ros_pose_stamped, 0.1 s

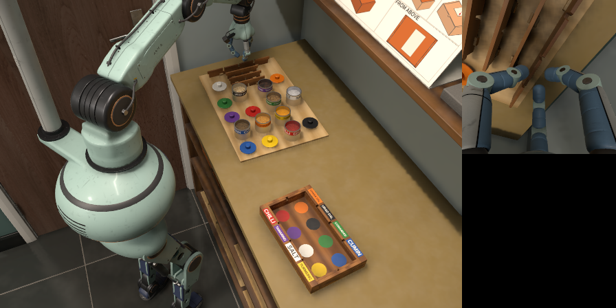R 673 78 74, -1 0 -100, 54 84 0, 22, tips 0 -24 146, 15 8 145, -15 8 145. Base. Camera -448 -759 1090, 51 42 -75, 60 -80 -4
pose: {position: {x: 0.6733, y: 0.0777, z: 0.0735}, orientation: {x: -0.282, y: -0.959, z: 0.001, w: 0.004}}
gripper: {position: 0.0223}
thumb: {thumb_x: 0.0000, thumb_y: -0.0236, thumb_z: 0.1459}
index: {index_x: 0.0147, index_y: 0.0085, index_z: 0.1455}
middle: {middle_x: -0.0147, middle_y: 0.0084, middle_z: 0.1455}
base: {forward: 0.0000, left: 0.0000, turn_left: 0.000}

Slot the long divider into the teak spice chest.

pose: {position: {x: 0.6772, y: 0.0787, z: 0.0655}, orientation: {x: -0.288, y: -0.958, z: -0.001, w: 0.001}}
gripper: {position: 0.0110}
thumb: {thumb_x: 0.0000, thumb_y: -0.0156, thumb_z: 0.1429}
index: {index_x: 0.0077, index_y: 0.0045, index_z: 0.1415}
middle: {middle_x: -0.0077, middle_y: 0.0044, middle_z: 0.1415}
